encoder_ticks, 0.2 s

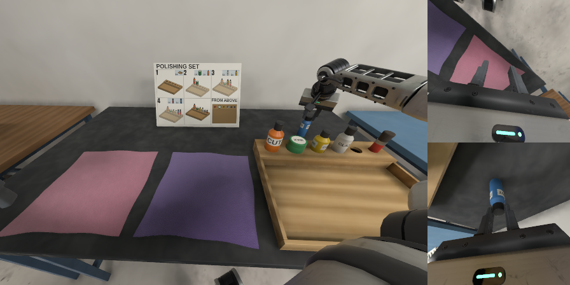R joints 111 80 -110 75 -106 76 -126, 445 -633 101, 22 -35 -91, 84 54 0, 24. L joints 114 59 -89 119 112 -103 62, 349 230 201, 0 0 -100, 0 100 0, 44. Torso joints 314. Base. Head -24 39. Camera 117 -35 398, 71 -32 -63, -41 -91 0
3305,2963,794,2904,840,2916,613,24,3348,2723,1039,3401,3323,874,2756,44,314,0,0,2048,1771,2492

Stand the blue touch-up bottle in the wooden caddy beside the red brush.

3301,2961,793,2898,843,2911,610,0,3348,2721,1039,3400,3323,873,2756,44,314,0,0,2048,1772,2492
